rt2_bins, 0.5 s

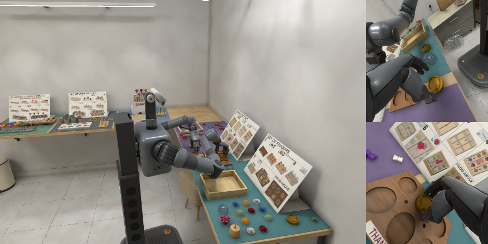R 587 107 31, 0 -3 -100, 99 17 0, 49, tips 17 14 123, 27 79 124, 6 79 124, -14 43 57. L 413 223 60, 0 0 -100, -1 100 0, 68, tips 17 -4 124, 27 -89 124, 6 -89 124, -13 -40 67. Base. Camera -200 -1238 871, 32 88 -35, 94 -34 -1

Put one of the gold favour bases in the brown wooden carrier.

0 128 128 128 129 128 128 103 128 118 128 129 135 128 128 135 128 128 127 129 128 128 128 128 128 128 74 128 128 128 128 128 128 128 128 128 128 128 128 128 128 128
